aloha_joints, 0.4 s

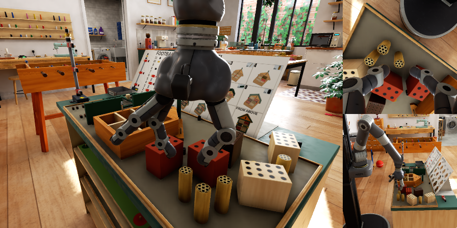R joints 65 33 45 132 -52 38 -113, 411 -150 127, -2 4 -100, -44 90 4, 39, tips 0 -32 176, 30 125 157, 0 30 178, -30 125 157. Torso joints 768. Camera 186 -328 309, 67 65 -36, 69 -72 0
[1.133, 0.581, 0.788, 2.298, -0.906, 0.665, -1.965, 0.25, 0.000, -0.032, 0.176, 0.030, 0.125, 0.157, 0.000, 0.030, 0.178, -0.030, 0.125, 0.157, 0.768]

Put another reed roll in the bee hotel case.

[1.088, 0.613, 0.740, 2.296, -0.942, 0.629, -1.912, 0.20, 0.000, -0.029, 0.175, 0.030, 0.124, 0.158, 0.000, 0.026, 0.177, -0.030, 0.124, 0.157, 0.768]
